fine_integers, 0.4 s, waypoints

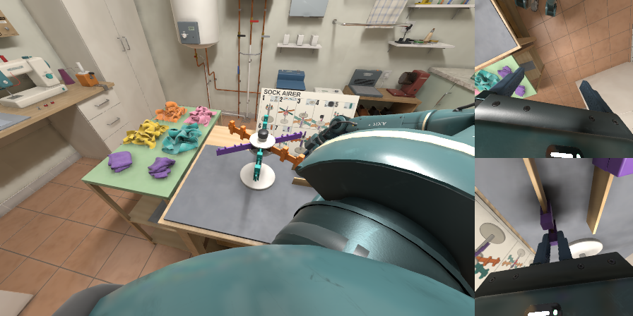R 261 -569 65, 32 23 -92, -58 81 0, 15. L 387 228 506, 0 0 -100, 0 100 0, 110. Base. Head -42 44. Camera 90 -55 544, 54 -48 -69, -67 -74 0
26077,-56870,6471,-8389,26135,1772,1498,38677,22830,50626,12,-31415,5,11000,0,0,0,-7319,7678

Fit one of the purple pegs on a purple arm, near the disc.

26271,-56957,21288,-8390,26133,1772,0,38678,22827,50627,13,-31416,5,11000,10,8,-1,-7295,7670
